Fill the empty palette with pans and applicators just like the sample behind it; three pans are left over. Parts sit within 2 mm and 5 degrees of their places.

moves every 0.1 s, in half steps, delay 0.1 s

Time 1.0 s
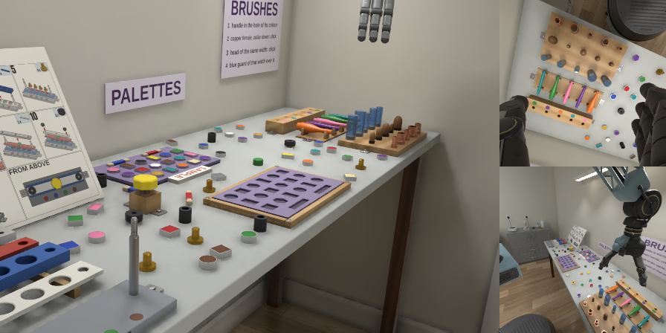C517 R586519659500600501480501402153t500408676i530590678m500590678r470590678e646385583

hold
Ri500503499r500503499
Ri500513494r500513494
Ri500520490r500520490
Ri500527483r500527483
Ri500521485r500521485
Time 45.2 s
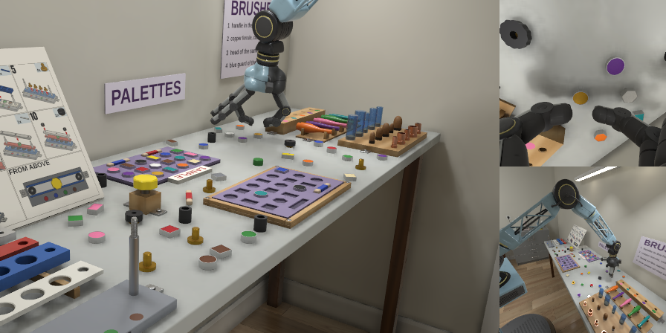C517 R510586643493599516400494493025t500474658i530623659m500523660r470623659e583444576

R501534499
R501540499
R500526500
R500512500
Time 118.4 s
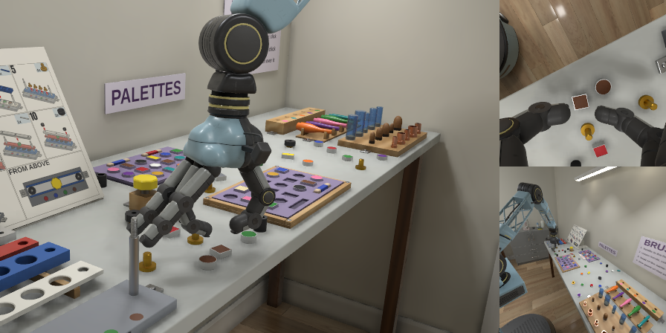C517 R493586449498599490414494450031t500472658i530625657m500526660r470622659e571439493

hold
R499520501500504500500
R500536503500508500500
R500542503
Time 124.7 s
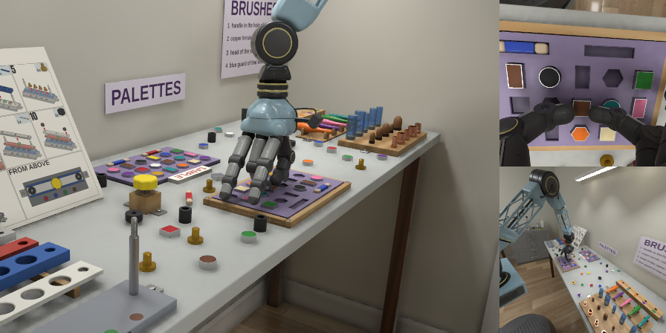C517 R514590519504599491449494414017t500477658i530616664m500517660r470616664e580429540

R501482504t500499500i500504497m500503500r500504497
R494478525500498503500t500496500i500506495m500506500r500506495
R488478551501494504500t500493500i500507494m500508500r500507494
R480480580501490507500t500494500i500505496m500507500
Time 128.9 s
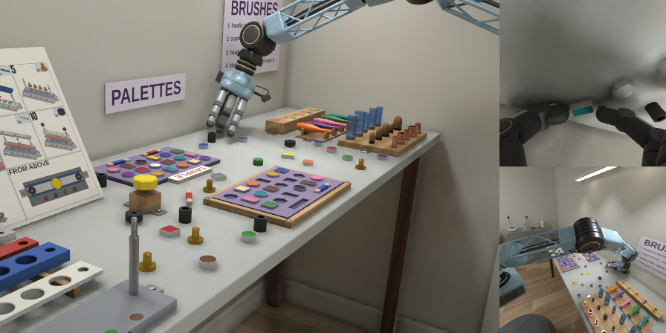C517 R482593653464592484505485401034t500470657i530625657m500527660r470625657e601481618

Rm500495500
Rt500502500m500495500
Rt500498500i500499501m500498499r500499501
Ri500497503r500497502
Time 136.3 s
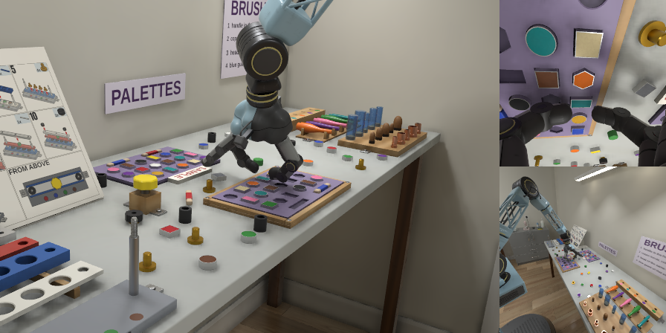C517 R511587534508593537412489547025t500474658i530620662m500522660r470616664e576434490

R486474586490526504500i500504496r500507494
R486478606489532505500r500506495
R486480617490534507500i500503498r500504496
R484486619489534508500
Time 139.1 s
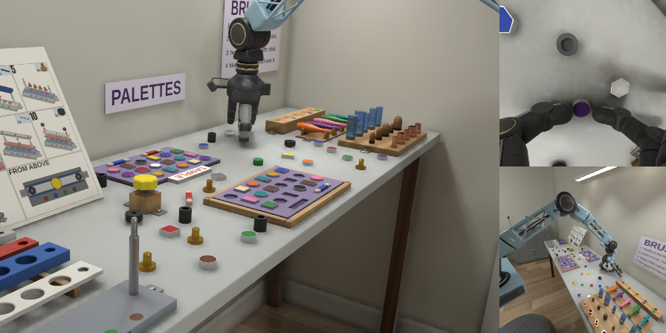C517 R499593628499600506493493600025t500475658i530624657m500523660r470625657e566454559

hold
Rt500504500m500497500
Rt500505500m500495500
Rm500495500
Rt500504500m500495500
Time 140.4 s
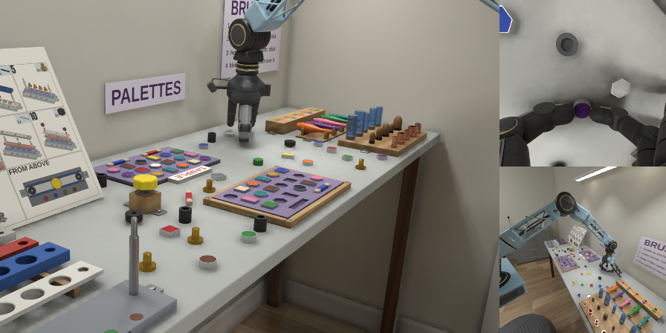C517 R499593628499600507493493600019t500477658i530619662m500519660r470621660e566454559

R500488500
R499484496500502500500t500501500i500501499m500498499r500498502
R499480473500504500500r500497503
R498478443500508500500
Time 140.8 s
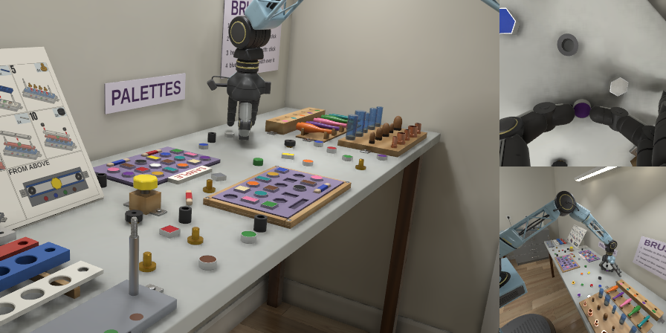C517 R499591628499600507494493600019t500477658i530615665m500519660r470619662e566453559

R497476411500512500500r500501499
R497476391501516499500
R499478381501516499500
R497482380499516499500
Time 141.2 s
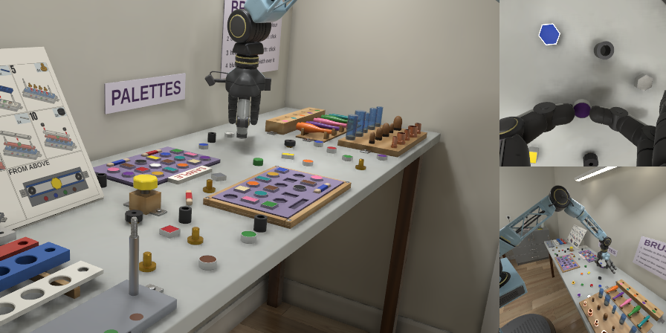C517 R499587613499600507502493600019t500477658i530616665m500519660r470617664e567446548

R497486380499516499500
R497488383499516499500
R497490380500516500500
R497492380500516500500
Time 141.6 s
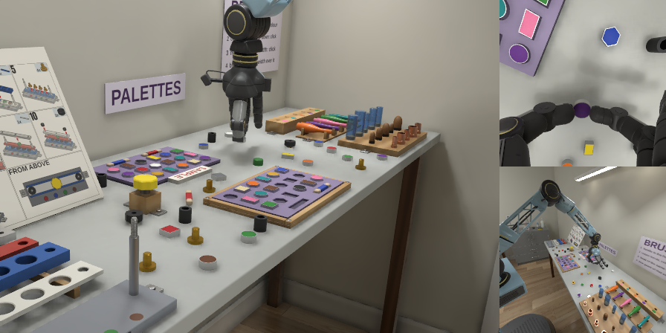C517 R498583589500600507513493599019t500477658i530616665m500519660r470617664e568439531

R497494380499516499500
R497496380499516499500
R497498380499516499500
R497500380500516500500
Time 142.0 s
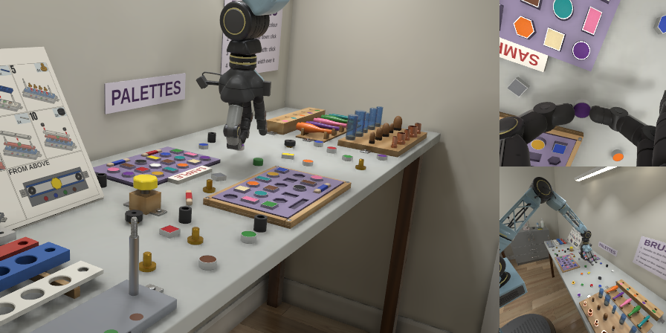C517 R497582564501600506525494597019t500477658i530616665m500519660r470617664e571436515

R497500380500516500500
R497502383499516499500
R496504381499516499500
R496508381499516499500
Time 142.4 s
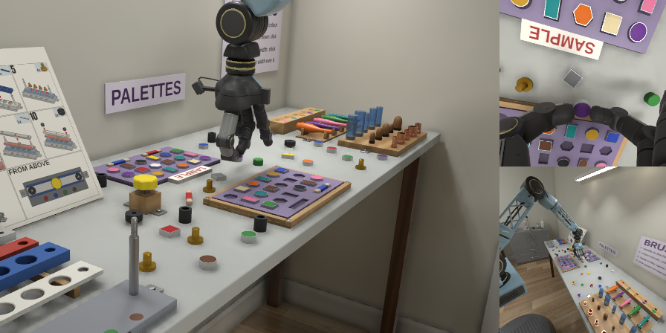C517 R496582540501600506536494593019t500477658i530616665m500519660r470617664e573435500

R497510380500516500500
R499512384500516500500
R499514404500512500500
R498514426500510500500
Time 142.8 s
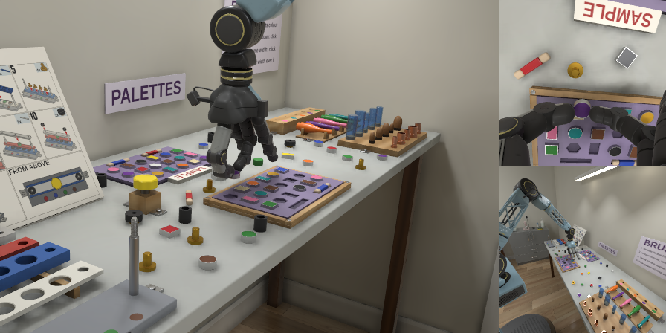C517 R496584516502600506546494588019t500477658i530616665m500519660r470617664e575437486

R498510460
hold
hold
hold
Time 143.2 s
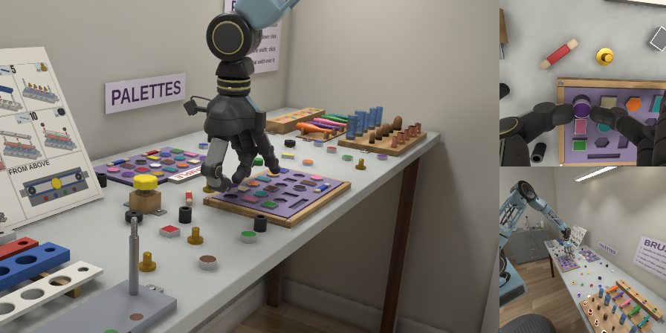C517 R495586506502600506550494586019t500477658i530616665m500519660r470617664e576439480

hold
R500510500
R500520500
R500522500
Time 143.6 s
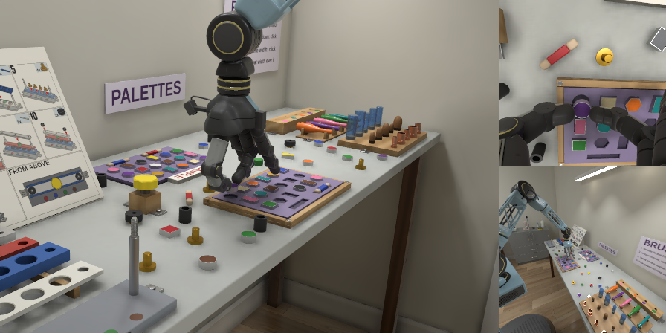C517 R495587506502600506550494586019t500477658i530616665m500519660r470617664e575439480

R500516500
hold
hold
hold
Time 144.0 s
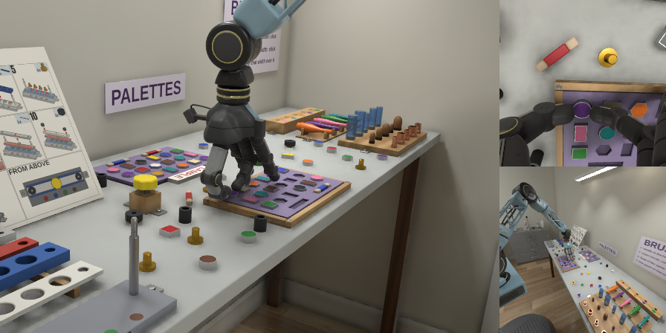C517 R495590506502600506550494586019t500477658i530616665m500519660r470617664e574441480

Ri500503498m500499500r500502498
Ri500501499r500501499
R500496500t500499500i500499500m500501500r500501500
R500494500i500499501
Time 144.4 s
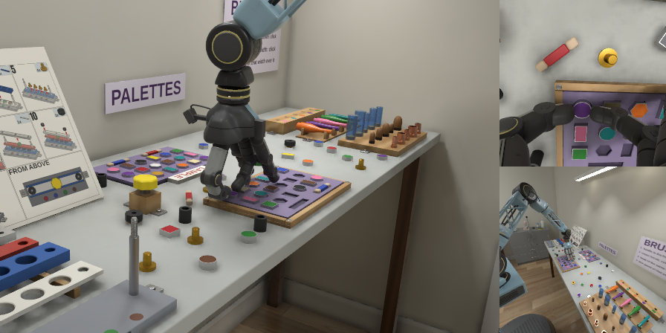C517 R495590506502600506550494586019t500477658i530617664m500519660r470615665e574441480

R500488500t500498500i500497502m500502500
R499480499500502500500t500499500i500504497m500502500r500505496
R489470480500504500500t500497500i500507495m500504500r500506495
R477464459500508500500i500508493r500506495
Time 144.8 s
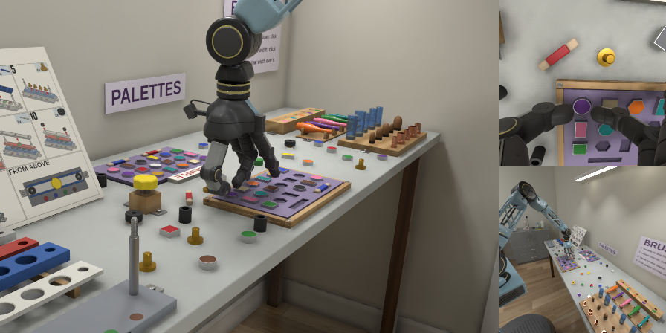C517 R495587506502600506551494586022t500476658i530617663m500521660r470619662e575440480

R461468429500514500500i500505496r500504496
R450474412500518500500i500504497r500503497
R445486400500518500500m500501500
R443496399500516500500
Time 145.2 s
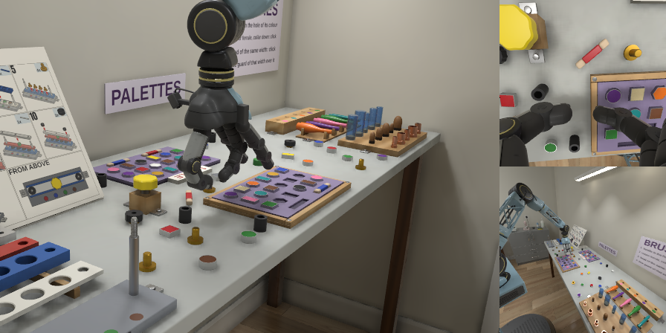C517 R487581491503600505559494580027t500474658i530623659m500524660r470624658e576441473

R443510399500516500500
R445518403500516500500
R456526420499516501500
R468526442499512501500
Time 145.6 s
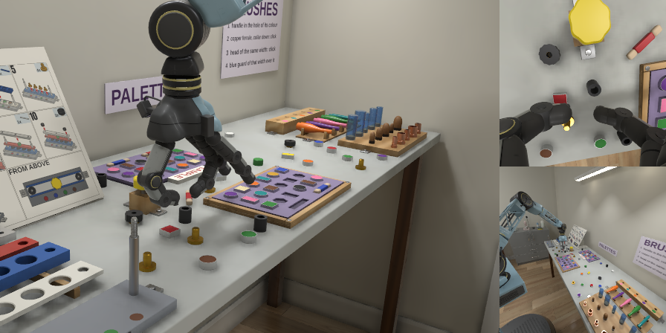C517 R475583471504600506568493573028t500474658i530625657m500524660r470624657e572453463

R485518470
hold
hold
hold
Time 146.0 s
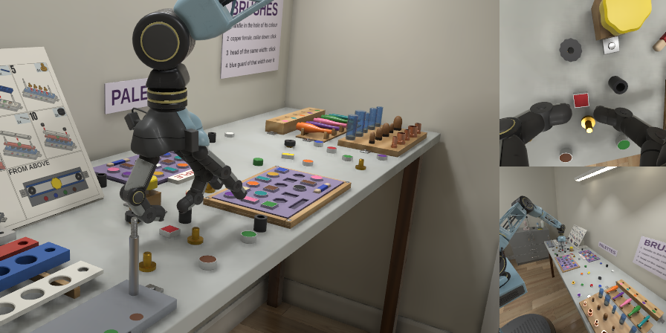C517 R472586465504600505571494570028t500474658i530625657m500524660r470624657e570459460

hold
R500518500
R500534500
R500538500
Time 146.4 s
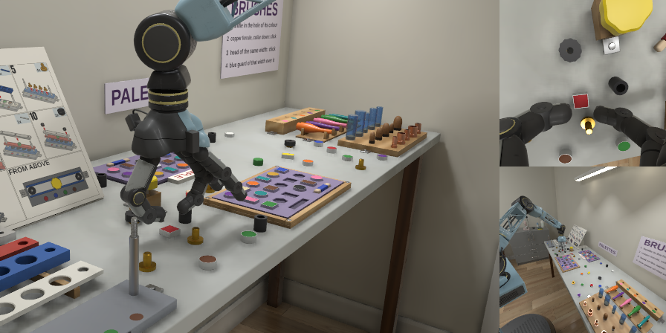C517 R472588465504600505571494570028t500474658i530625657m500524660r470624657e570459460

R499526501
R500512503
hold
hold
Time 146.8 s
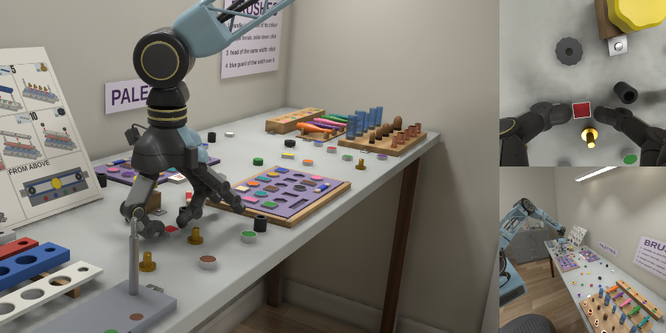C517 R472593465504600505571494570028t500474658i530625657m500524660r470624657e568463460

Rt500502500m500498500
Rt500505500m500495500
Rt500505500m500495500
Rt500504500m500495500
R500500500t500503500m500495500
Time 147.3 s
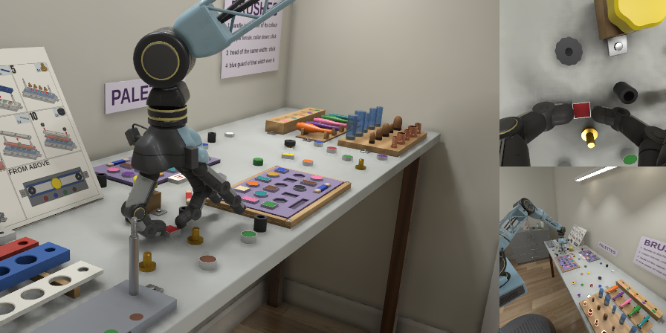C517 R472593465504600505571494570020t500477658i530625657m500521660r470624657e568463460

Rt500503500m500495500
Rt500499499m500498499
Ri500496503r500497503
Ri500494505r500495504
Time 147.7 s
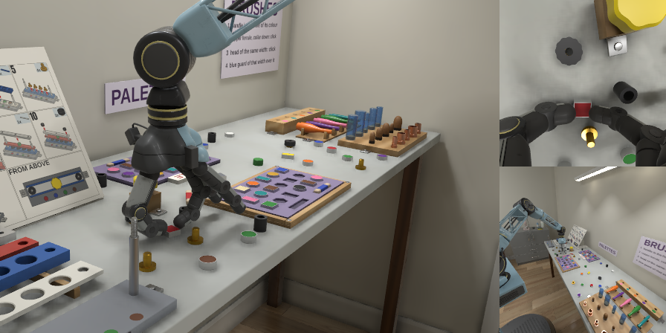C517 R472593465503600505571494570017t500478658i530625657m500518661r470624657e568463460

Ri500494505r500494505
Rt500502500i500495504m500498500r500495504
Rr500496503
Ri500498502
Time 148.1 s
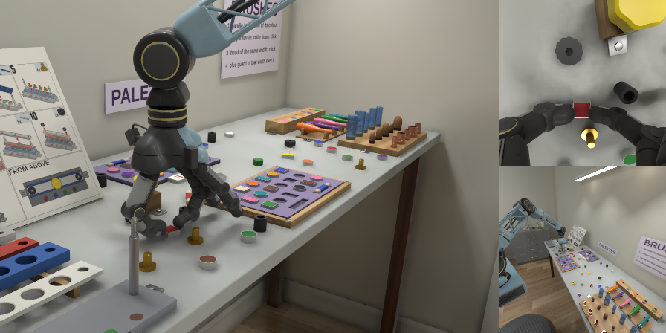C517 R472593465504600505571494570017t500477657i530618662m500517660r470618662e568463460

Rm500498499
R500498500i500499501r500499501
R500496500
R500492500
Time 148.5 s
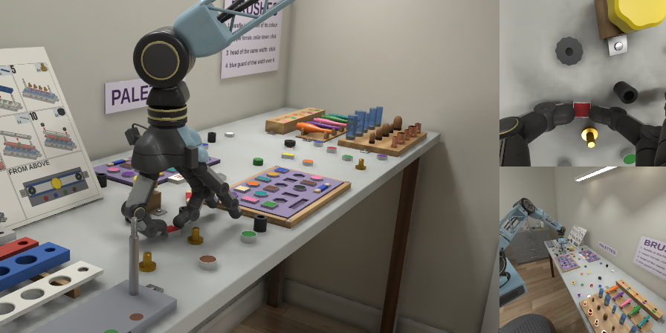C517 R472593465504600505571494570017t500478658i530616664m500518660r470616664e568463460

R500486500
R506474509500498500500
R515458521500496500500
R531444543500494500500
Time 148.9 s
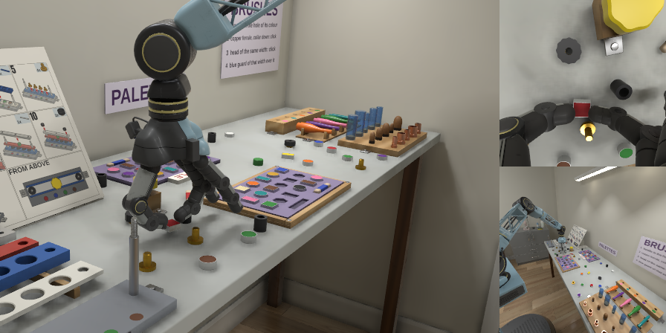C517 R473589466504600505570494571017t500478658i530616664m500518660r470615664e569461460

R544434560499492499500
R557438576499492499500
R564450586500492500500
R568466590501492499500
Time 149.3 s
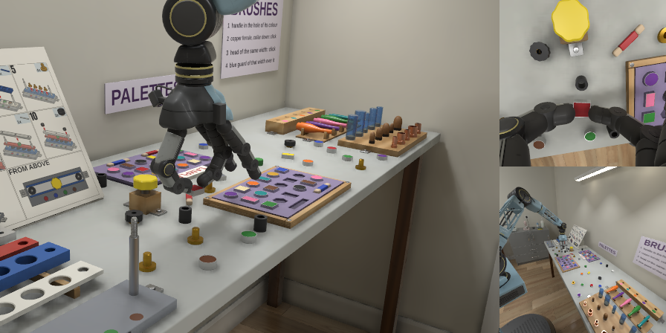C517 R482577479503600504566495575017t500478658i530616664m500518660r470615664e576447466

R568478593501490499500
R568488596501490499500
R571498596501492499500
R571506593500492497500
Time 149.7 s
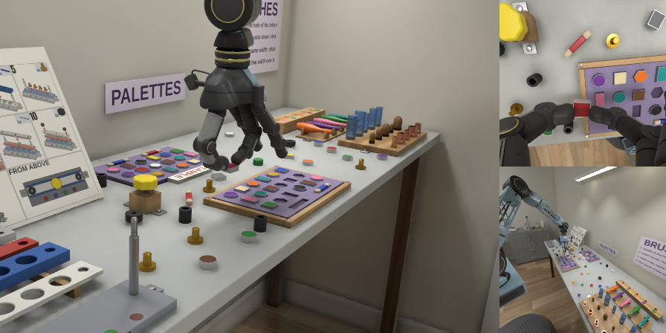C517 R496573498502600505561495579017t500478658i530616664m500518660r470615664e583434475

R569514594500492497500
R568520596500492500500
R568524593500492500500
R567530591501492499500
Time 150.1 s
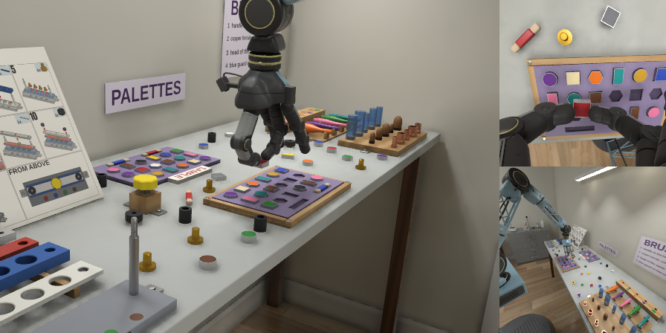C517 R510576517502600505557495582017t500478658i530616664m500518660r470615664e586426485

R565536590501492499500
R560540579501492499500
R547536563500494500500
R529526541500496500500
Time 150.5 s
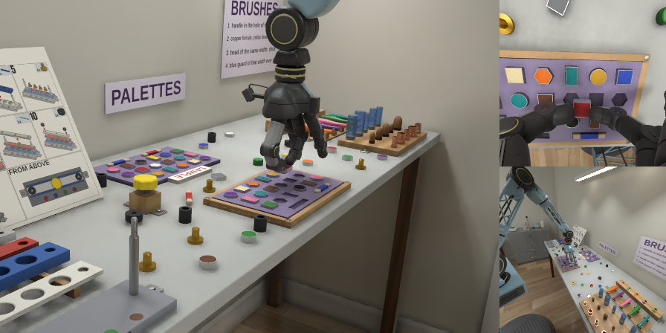C517 R523584533503600505552494585017t500478658i530616664m500518660r470615664e585424495

R515512519
R504502504
hold
hold
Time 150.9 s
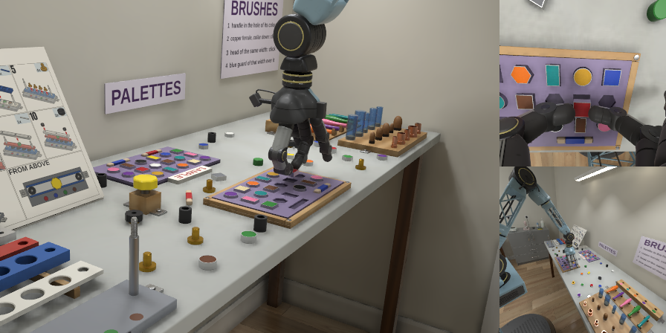C517 R526586537502600505551495586017t500478658i530616664m500518660r470615664e584424499

R499510501
R500520500
R500524500
R500516500
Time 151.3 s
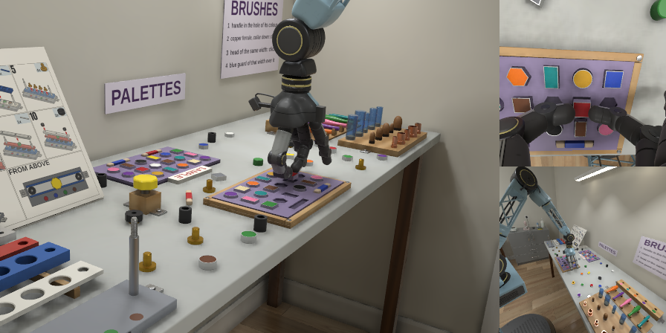C517 R526589537503600505551494586017t500478658i530616664m500518660r470615664e583425499

R500508500
hold
hold
hold
